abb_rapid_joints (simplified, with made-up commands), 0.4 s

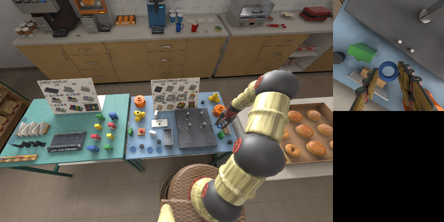R joints 24 33 32 91 0 22 21, 537 -223 83, 1 0 -100, 71 71 1, 43. Torso joints 354. Base. Camera 49 191 1032, 53 3 -85, 6 -100 0
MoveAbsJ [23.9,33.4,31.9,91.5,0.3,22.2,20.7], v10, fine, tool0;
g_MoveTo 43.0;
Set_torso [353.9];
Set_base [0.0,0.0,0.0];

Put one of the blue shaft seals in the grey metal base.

MoveAbsJ [16.6,27.3,29.0,93.6,0.1,29.6,28.2], v300, fine, tool0;
g_MoveTo 33.4;
Set_base [-0.1,0.0,0.0];
